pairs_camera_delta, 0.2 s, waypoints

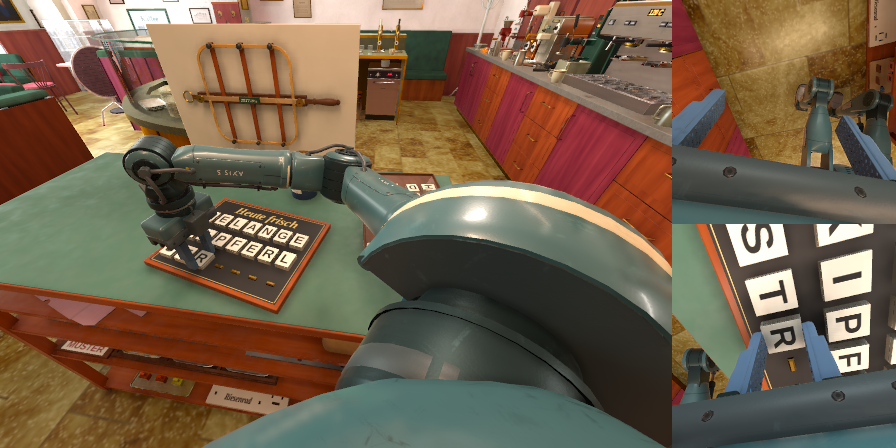R -277 64 517, -1 77 64, 36 -60 72, 36. L -430 307 -18, 0 77 64, 57 -53 63, 110. Base. Head -55 40. Camera 414, 0 -77 -64

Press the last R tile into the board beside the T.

R: position x=+0 y=+12 z=+11 rotation rx=-0.2 ry=+0.3 rz=-0.3 grip=-9 | L: position x=-2 y=-1 z=+2 rotation rx=-0.2 ry=+0.1 rz=-0.1 | base forward=+0 left=+0 turn_left=+0.0
